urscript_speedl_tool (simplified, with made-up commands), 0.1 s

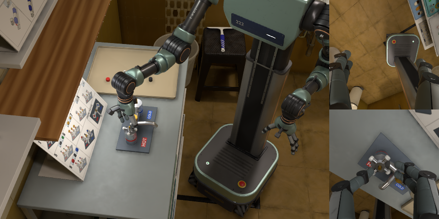R -159 1267 1008, 0 100 0, -59 0 81, 40, tips 0 -29 145, 12 28 147, -12 28 146. L 477 1348 972, -1 100 2, -75 -2 66, 126, tips 0 75 145, 12 -74 147, -12 -74 147. Base. Camera 2244, 0 76 65, 100 1 0

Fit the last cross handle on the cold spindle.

right: speedl(in_tool([-0.099, 0.177, -0.033, 0.00, -0.01, -0.16]), a=5)
right: rq_move(173)
right: set_thumb([0.000, 0.000, 0.000])
right: set_index([0.000, 0.000, 0.000])
right: set_middle([0.000, 0.000, 0.000])
left: speedl(in_tool([0.000, 0.000, 0.000, 0.00, 0.00, 0.00]), a=5)
left: rq_move(0)
left: set_thumb([0.000, 0.000, 0.000])
left: set_index([0.000, 0.000, 0.000])
left: set_middle([0.000, 0.000, 0.000])
set_base([0.000, 0.000, 0.00])
